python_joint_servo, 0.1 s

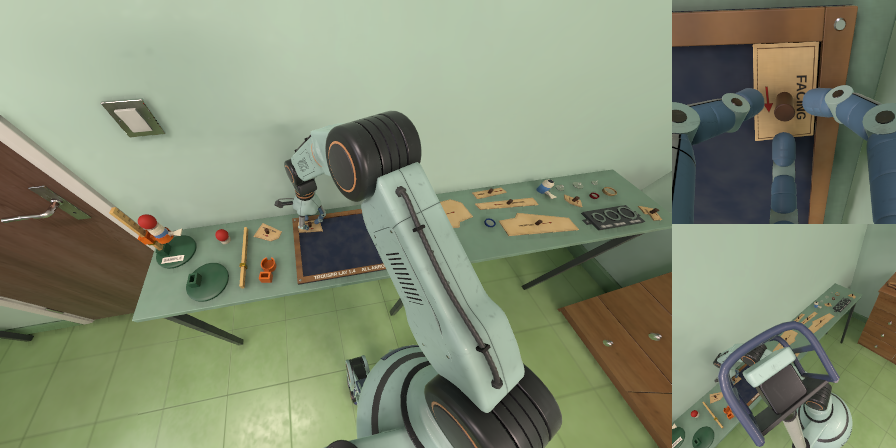R joints -21 47 82 -3 44 54, 534 210 40, 0 0 -100, 85 -53 0, 32, tips 0 -24 147, 21 12 147, -21 12 147. Torso joints 292. Base. Camera 43 198 713, 57 -10 -82, -17 -98 0
arm.servo_j([-0.361, 0.821, 1.436, -0.054, 0.770, 0.951])
arm.gripper.move(0.032)
arm.move_thumb(0.000, -0.024, 0.147)
arm.move_index(0.021, 0.012, 0.147)
arm.move_middle(-0.021, 0.012, 0.147)
torso.move(0.292)
base.move(0.000, 0.000, 0.000)

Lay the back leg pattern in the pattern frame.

arm.servo_j([-0.339, 0.756, 1.471, -0.049, 0.799, 0.920])
arm.gripper.move(0.054)
arm.move_thumb(0.000, -0.035, 0.147)
arm.move_index(0.031, 0.018, 0.147)
arm.move_middle(-0.030, 0.018, 0.147)
